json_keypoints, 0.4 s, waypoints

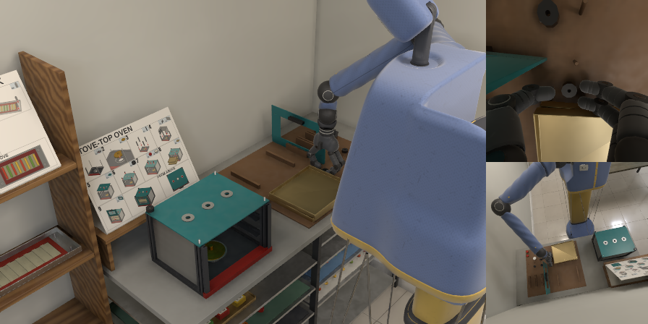R 676 -522 23, 0 0 -100, -100 -3 0, 38, tips 0 -31 159, 15 30 160, -15 30 160. Base. Camera -581 1253 1440, 59 -60 -54, -72 -69 -2
{"arm": {"points": [677.0, -522.4, 143.3, 705.6, -521.5, 23.2, 647.4, -523.3, 23.4], "thumb": [0.0, -31.0, 158.9], "index": [15.2, 29.5, 160.2], "middle": [-15.2, 29.7, 160.3]}, "base": [0.0, 0.0, 0.000]}

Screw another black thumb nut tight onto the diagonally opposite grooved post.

{"arm": {"points": [676.0, -522.8, 134.0, 705.2, -521.9, 14.0, 646.9, -523.7, 14.0], "thumb": [0.0, -31.8, 159.8], "index": [15.2, 29.5, 160.8], "middle": [-15.2, 30.1, 159.8]}, "base": [-0.1, 0.0, -0.001]}
